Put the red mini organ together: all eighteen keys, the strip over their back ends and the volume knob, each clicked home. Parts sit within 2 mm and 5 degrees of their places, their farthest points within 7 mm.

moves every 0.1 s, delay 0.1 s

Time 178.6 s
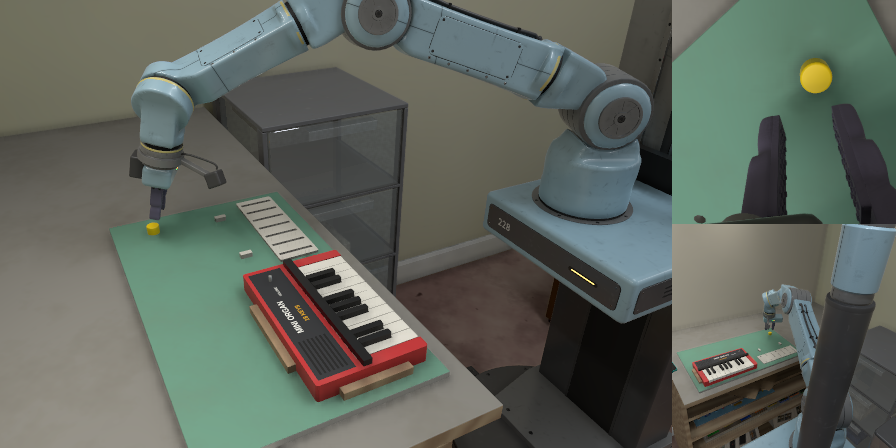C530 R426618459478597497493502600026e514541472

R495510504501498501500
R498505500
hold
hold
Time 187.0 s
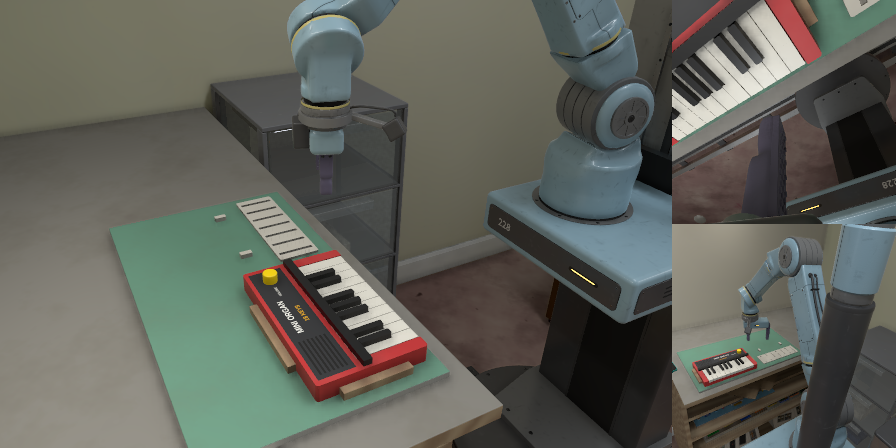C530 R501588431500600499491501600071e560487461

hold
hold
hold
hold
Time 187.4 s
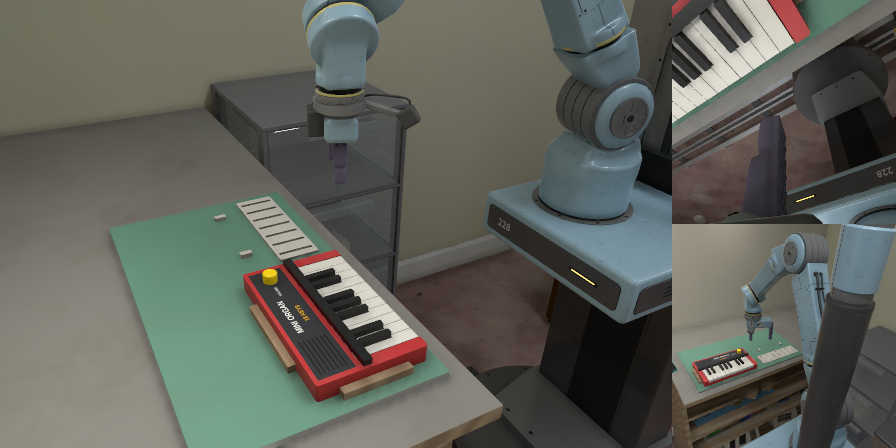C530 R503587432501600500491501600071e561486461

hold
hold
hold
hold
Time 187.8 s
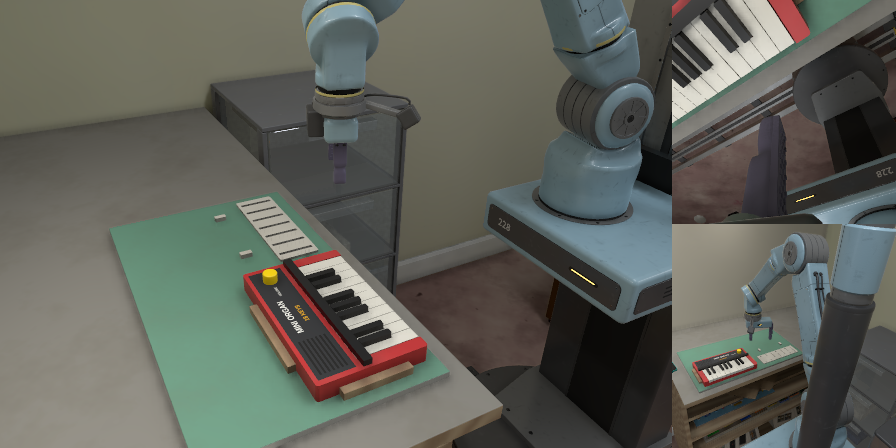C530 R503587432501600500491501600071e561486461

hold
hold
hold
hold
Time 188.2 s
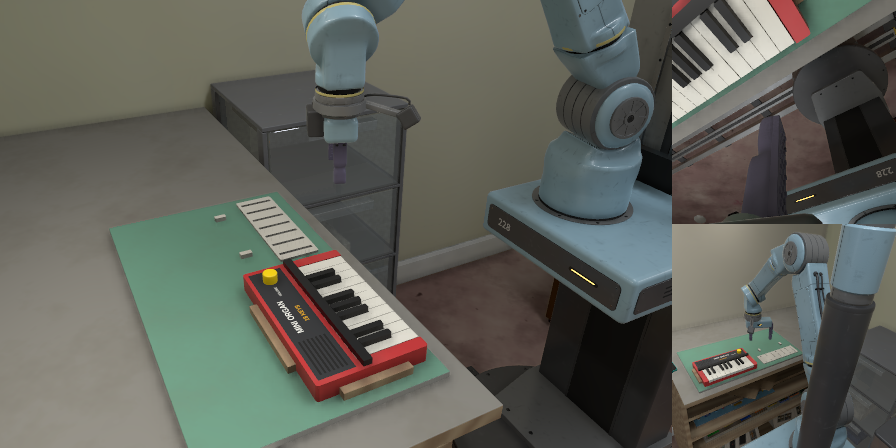C530 R503587432501600500491501600071e561486461

done
